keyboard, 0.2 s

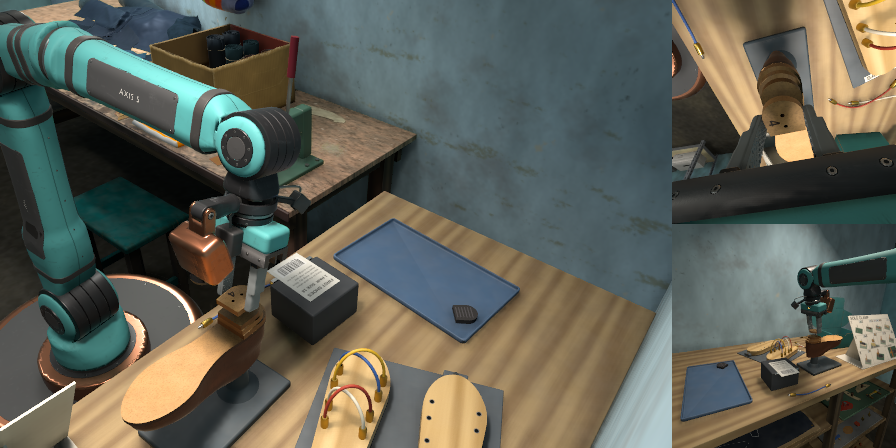R -120 543 571, -15 96 -21, 81 0 -59, 43. Camera 743, 2 59 81, 100 -3 0

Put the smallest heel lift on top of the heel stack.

> f5 x10
